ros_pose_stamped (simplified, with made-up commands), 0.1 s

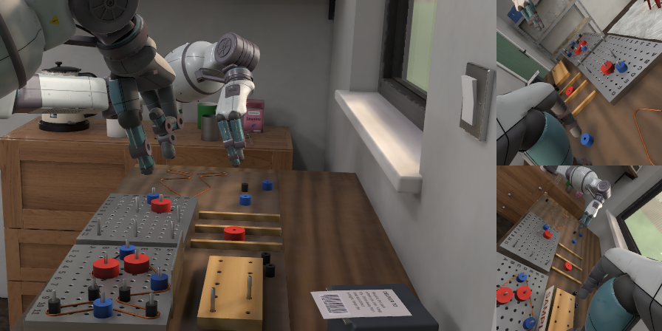R 650 -386 243, 21 -2 -98, 27 96 4, 32, tips 21 22 153, 21 95 155, 8 54 92. L 754 179 103, 19 -7 -98, 11 99 -5, 22, tips 21 -28 153, 22 -87 155, 9 -54 93. Camera 770 -1279 463, 1 97 -25, 100 0 4
right_pose: {position: {x: 0.6499, y: -0.3856, z: 0.2427}, orientation: {x: 0.137, y: 0.985, z: 0.005, w: 0.105}}
right_gripper: {position: 0.0323}
right_thumb: {thumb_x: 0.0213, thumb_y: 0.0218, thumb_z: 0.1530}
right_index: {index_x: 0.0215, index_y: 0.0948, index_z: 0.1547}
right_middle: {middle_x: 0.0084, middle_y: 0.0542, middle_z: 0.0924}
left_pose: {position: {x: 0.7541, y: 0.1792, z: 0.1030}, orientation: {x: 0.052, y: 0.993, z: -0.029, w: 0.098}}
left_gripper: {position: 0.0218}
left_thumb: {thumb_x: 0.0210, thumb_y: -0.0285, thumb_z: 0.1533}
left_index: {index_x: 0.0225, index_y: -0.0874, index_z: 0.1550}
left_middle: {middle_x: 0.0090, middle_y: -0.0540, middle_z: 0.0931}

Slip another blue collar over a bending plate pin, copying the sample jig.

right_pose: {position: {x: 0.6498, y: -0.3859, z: 0.2425}, orientation: {x: 0.137, y: 0.985, z: 0.005, w: 0.105}}
right_gripper: {position: 0.0321}
right_index: {index_x: 0.0211, index_y: 0.0943, index_z: 0.1547}
right_middle: {middle_x: 0.0084, middle_y: 0.0543, middle_z: 0.0926}
left_pose: {position: {x: 0.7934, y: 0.2097, z: 0.0882}, orientation: {x: 0.018, y: 0.994, z: -0.023, w: 0.103}}
left_gripper: {position: 0.0220}
left_thumb: {thumb_x: 0.0212, thumb_y: -0.0282, thumb_z: 0.1533}
left_index: {index_x: 0.0221, index_y: -0.0869, index_z: 0.1549}
left_middle: {middle_x: 0.0090, middle_y: -0.0541, middle_z: 0.0933}
